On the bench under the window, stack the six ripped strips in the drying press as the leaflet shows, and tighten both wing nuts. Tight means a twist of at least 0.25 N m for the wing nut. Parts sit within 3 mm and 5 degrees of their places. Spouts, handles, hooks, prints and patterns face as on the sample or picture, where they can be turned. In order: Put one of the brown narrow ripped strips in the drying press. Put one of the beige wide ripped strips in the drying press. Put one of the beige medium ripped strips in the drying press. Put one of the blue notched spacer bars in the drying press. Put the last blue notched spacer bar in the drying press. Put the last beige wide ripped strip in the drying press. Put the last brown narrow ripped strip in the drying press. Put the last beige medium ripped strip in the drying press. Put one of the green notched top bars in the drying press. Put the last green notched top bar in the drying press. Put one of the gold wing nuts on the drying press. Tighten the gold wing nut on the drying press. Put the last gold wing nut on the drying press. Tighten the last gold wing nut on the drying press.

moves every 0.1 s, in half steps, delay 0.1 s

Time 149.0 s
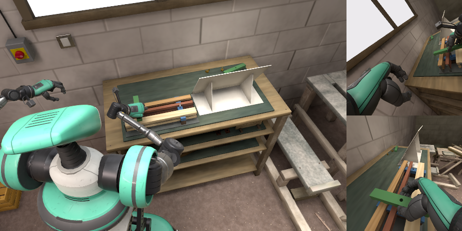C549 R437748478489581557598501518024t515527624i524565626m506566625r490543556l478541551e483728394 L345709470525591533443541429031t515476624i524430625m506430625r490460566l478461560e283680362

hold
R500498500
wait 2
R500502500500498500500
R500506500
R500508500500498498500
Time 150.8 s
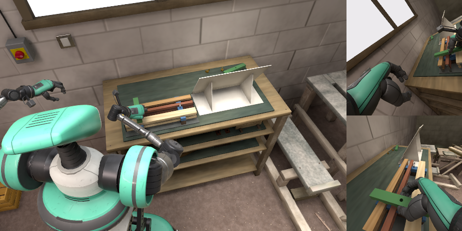C549 R437752478489581557598500519023t515527624i523565625m507566625r490543556l478541551e482729394 L345709470525591533443541429031t515476624i524430625m506430625r490460566l478461560e283680362

R500522498
R500520498
R500516500
R500512500
R500506498
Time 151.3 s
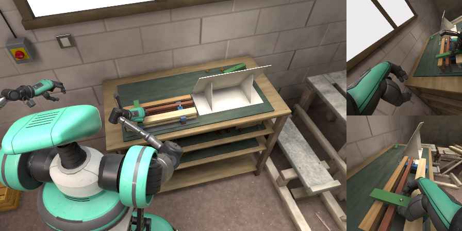C549 R437757478489581557598500520023t515527624i523565625m507566625r490543556l478541551e482730392 L345709470525591533443541429031t515476624i524430625m506430625r490460566l478461560e283680362

hold
R500502502
hold
R500502500
hold
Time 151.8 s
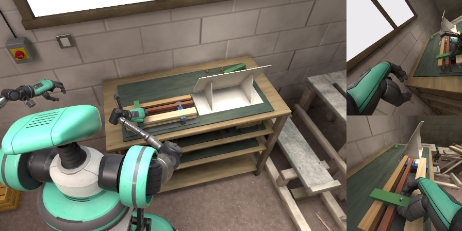C549 R437758478489581557598500520023t515527624i523565625m507566625r490543556l478541551e482731392 L345709470525591533443541429031t515476624i524430625m506430625r490460566l478461560e283680362

hold
R500502500
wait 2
Rt502517495i499492497m499493497
Rt499500500i500499500m500499500
Rt500499500i500501500m500501500
Rt500498500i500501500m500501500
Rt500499500i500502500m500502500
Rt500498500i500503500m500503500
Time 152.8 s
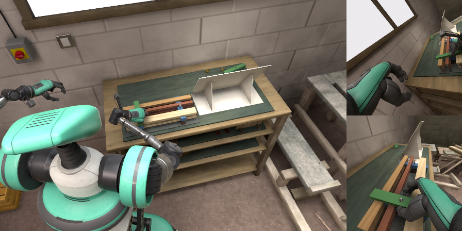C549 R437758478489581557598500520028t515524624i524567625m507567625r490543556l478541551e482731392 L345709470525591533443541429031t515476624i524430625m506430625r490460566l478461560e283680362

Rt500495500i500506500m500506500r500499504l500500503
Rt500496500m500504500l500498504
Ri500503500r500498507l500498508
Rt501500500l500498507
Rr500500504l500500507
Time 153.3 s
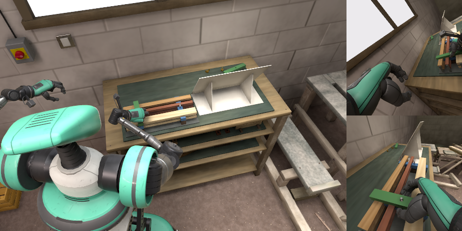C549 R436758478489581557598500519037t514520624i524573625m507573625r490541561l479539556e482731392 L345709470525591533443541429031t515476624i524430625m506430625r490460566l478461560e283680362

R502504500r500500502l500500506
Rr500500502l500501505
hold
Rr500499501l500500503
Rl500500502
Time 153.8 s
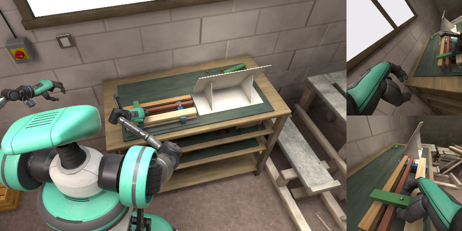C549 R436758478489582557598500519037t515521624i524573625m507573625r490541566l479539563e481731392 L345709470525591533443541429031t515476624i524430625m506430625r490460566l478461560e283680361

R502504500 L500498500
R502500500 L494492499502498499500
R502492500 L484484496507496496500
R504478501502498500500l500501500e511490505 L469470490515490489500
R506464500502496500500l500500498e516486508 L454456486520486486500
R516450502500490500500l501499497 L447448482525484484500
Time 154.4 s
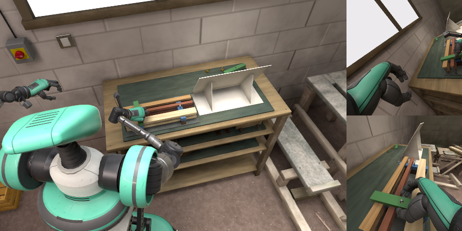C549 R437755478489581557598500520037t515521624i524573625m507573625r490540566l479539564e482730392 L340705469527587541448549430031t515476624i524430625m506430625r490460566l478461560e283680357

R530444505498484500500t500498500i500502500m499503500l500499497 L445446482525486484500
R545438509497474497500l500500498 L446448484525486484500
R559436513497466495500 L450452487522486485500
R566434515497462495500l500501499e585462482 L463464491518488488500
R568434515497460497500 L477476492512492493500
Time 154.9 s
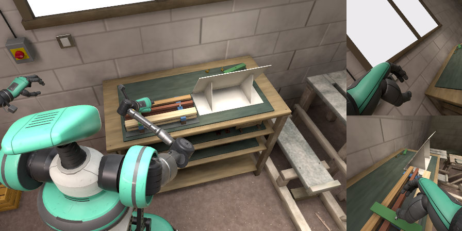C549 R447741480479583552592498540041t515519624i524575625m506575625r490540566l479539560e494725392 L327691466532573561465569436031t515476624i524430625m506430625r490460566l478461560e286686342

R568434515495460497500 L489488495
R571436514495460495500
R576440517497460495500
R582446519497460495500
R592452521497460497500
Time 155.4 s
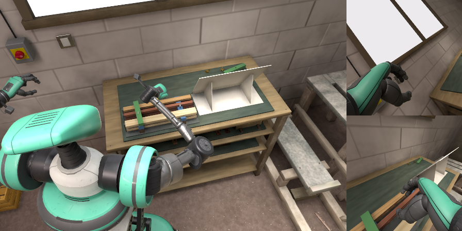C549 R464725483466586539572497569041t515519624i524575625m506575625r490540566l479539560e513715386 L325689465532570564468572438031t515476624i524430625m506430625r490460566l478461560e287688339

R598456521497460497500e549456469
R602458522497460495500e542456473
R603458524497460495500
R603460524497460495500
R599462523497460497500
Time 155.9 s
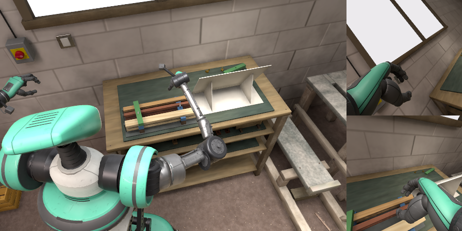C549 R489714488458588523544498590041t515519624i524575625m506575625r490540566l479539560e524704379 L325689465532570564468572438031t515476624i524430625m506430625r490460566l478461560e287688339

R592464521499464496500
R578468518499468496500 L500500502500500498500
R557478512499476496500
R533486508499486498500
R516494504500494498500
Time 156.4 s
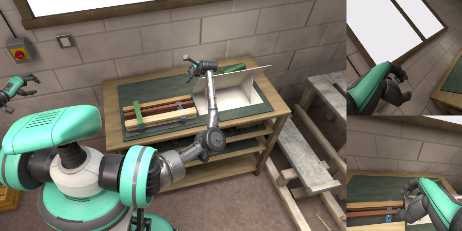C549 R508707492456589509518499598041t515519624i524575625m506575625r490540566l479539560e522697385 L325689465532569565468572438031t515476624i524430625m506430625r490460566l478461560e287689339

hold
R502502499500500500500
hold
R500500500
B501499500
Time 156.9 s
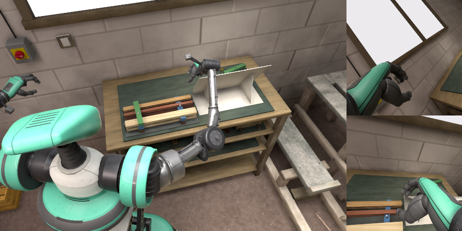C549 R509706492456589509517499599041t515519624i524575625m506575625r490540566l479539560e522696386 L325689465532569565468572438031t515476624i524430625m506430625r490460566l478461560e287689339

B503495502
B505488504
B508480507
B512474510
B516468512
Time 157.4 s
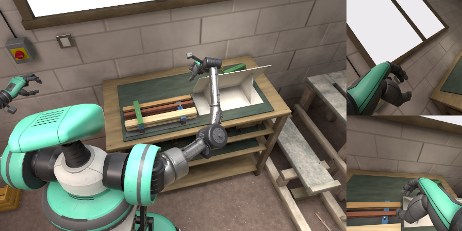C549 R512706495457590508515498599041t515519624i524575625m506575625r490540566l479539560e526696388 L328689465532569565470572438031t515476624i524430625m506430625r490460566l478461560e291689339

L506498502 B518462514
B520456516
B523451518
B526446520
B528442521
